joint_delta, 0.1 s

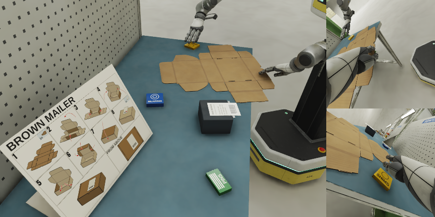R joints 38 64 -52 90 109 -30 -46, 668 -328 861, 17 22 -96, 58 76 28, 39, tips 30 105 101, 29 155 105, 5 165 110, -19 157 105. L joints 22 61 -52 133 61 -55 -15, 418 181 845, -1 3 -100, -18 98 4, 40, tips 30 -104 101, 29 -155 104, 5 -166 110, -19 -156 105. Torso joints 783. Base. Camera 1214 1033 1540, -19 -75 -63, -97 24 0

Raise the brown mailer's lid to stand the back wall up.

R500493507491509485482499t500500500i500500500r499500500 L485484489485473508499499t500500500i500499499m500501501r500500500 B500500500
